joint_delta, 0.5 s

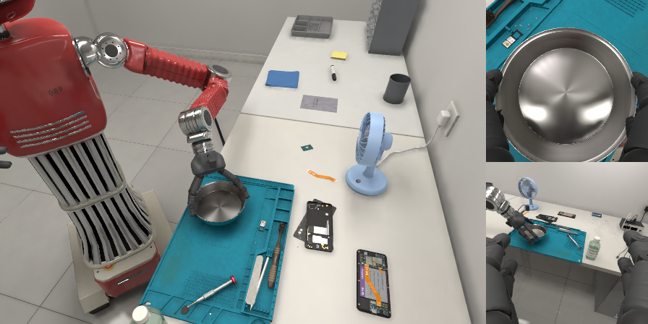R joints 40 14 4 139 68 -90 77, 477 -95 310, 53 82 -22, 85 -51 15, 126, tips 18 -74 147, 18 74 147, -18 74 147, -18 -74 147. L joints 29 63 -24 121 -133 69 -57, 558 348 43, 61 -9 -79, -14 -99 0, 126, tips 19 77 144, 18 -80 143, -18 -78 142, -18 75 144. Torso joints 310. Camera 1057 169 701, -64 34 -69, 49 87 -3

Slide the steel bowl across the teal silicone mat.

R500500499501498500501500 L434548526515498456528500t500484505i500529508m500519507r500477507
